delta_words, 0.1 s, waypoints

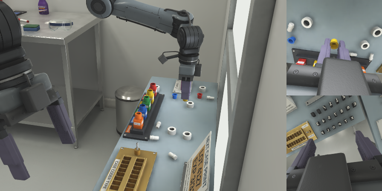R -159 314 398, 30 94 -17, -49 0 -87, 94. L 155 491 960, 1 100 0, -23 0 -97, 20. Base. Camera 586, 0 46 89, 100 -1 0

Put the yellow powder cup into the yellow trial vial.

R left 1 L left 58 up 31 away 33 tipleft 1 close 4 B500500500
